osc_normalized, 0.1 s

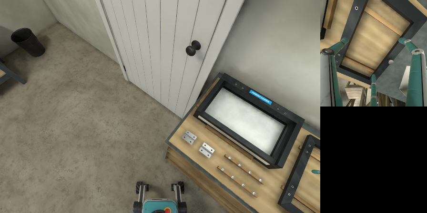R 271 -715 915, 0 1 -100, -61 -79 -1, 172, tips 0 -92 199, 80 46 200, -80 46 200. Base. Camera 313 -10 1612, 40 1 -92, 1 -100 -1

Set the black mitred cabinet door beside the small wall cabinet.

[-0.093, -0.050, 0.000, -0.001, 0.005, -0.028, -0.98, 0.000, 0.000, 0.000, 0.000, 0.000, 0.000, 0.000, 0.000, 0.000, 0.006, 0.024, 0.029]
